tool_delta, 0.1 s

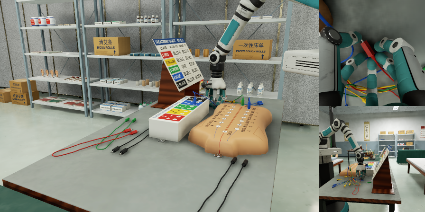R 298 374 1350, -1 100 -2, 28 2 96, 31, tips 0 -41 147, 20 -6 147, 9 11 146, -8 12 147, -20 -6 147. Base. Camera 395, 0 27 96, 100 1 0

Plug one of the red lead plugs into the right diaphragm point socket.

R500500489500500500499t500500500i501500500m500500500r500500500l500500500 B500500500
